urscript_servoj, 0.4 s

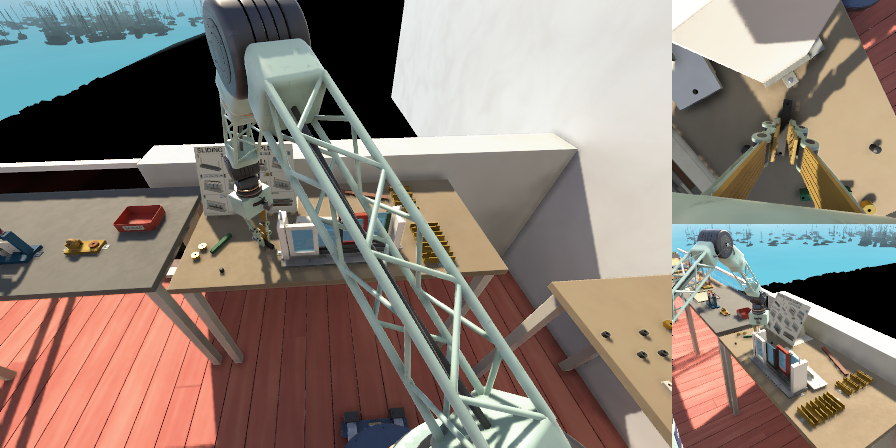R joints -31 55 87 0 38 161, 786 451 26, 0 0 -100, -76 65 0, 15. Torso joints 149. Base. Camera 62 205 782, 72 -5 -69, -7 -100 0
servoj([-0.5383, 0.9629, 1.5255, 0.0001, 0.6552, 2.8115])
rq_move(234)
set_torso([0.149])
set_base([0.000, 0.000, 0.0000])

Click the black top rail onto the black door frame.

servoj([-0.5372, 0.8929, 1.5245, 0.0003, 0.7260, 2.8102])
rq_move(255)
